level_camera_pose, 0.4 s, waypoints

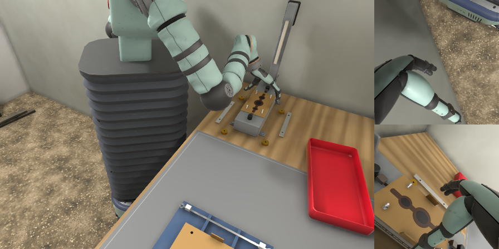R 304 513 807, 0 100 0, 87 0 -49, 81, tips 13 -24 95, 17 100 98, 3 101 98. L -321 866 1253, -72 67 18, -69 -71 -12, 81, tips 13 10 103, 18 -89 104, 3 -89 105. Base. Camera 1366, 2 64 77, 100 -3 0
R576628452500600500587500451081t500500500i500500500m500500500 L420717563428567518431429488081t500500500i500500500m500500500 B500500500

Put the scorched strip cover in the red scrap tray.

R576634452t500503502i500498501m500497502
